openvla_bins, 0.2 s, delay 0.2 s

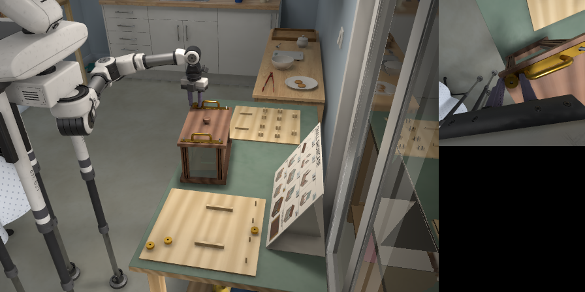R -107 -191 1661, 1 84 55, 94 17 -28, 32. Base. Camera 965, -1 -84 -55

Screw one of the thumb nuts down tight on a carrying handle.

128 128 128 127 58 82 74 128 128 128
